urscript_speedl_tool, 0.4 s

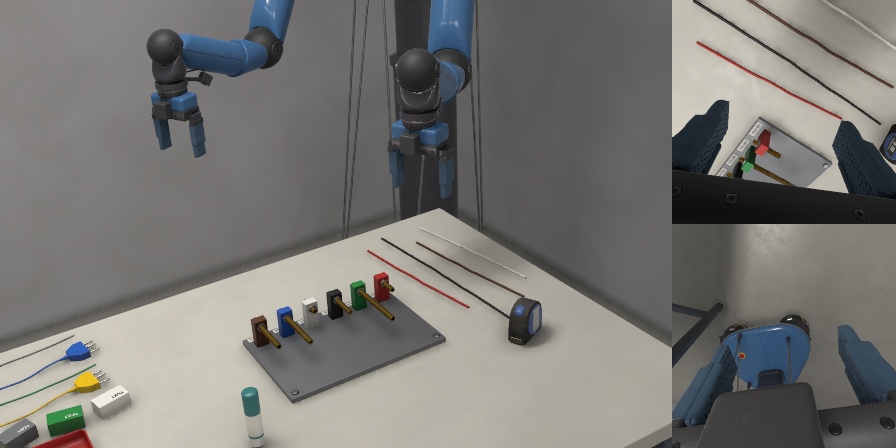R -392 684 1772, 0 100 0, -82 0 58, 94. L 109 684 1485, 0 100 0, 82 0 -58, 94. Base. Camera 1731, -3 45 89, 100 8 0

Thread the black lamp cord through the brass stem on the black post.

speedl(in_tool([0.000, 0.000, 0.000, 0.00, 0.00, 0.00]), a=5) # right
rq_move(0) # right
speedl(in_tool([0.000, 0.000, 0.000, 0.00, 0.00, 0.00]), a=5) # left
rq_move(0) # left
set_base([0.143, -0.057, -0.124])
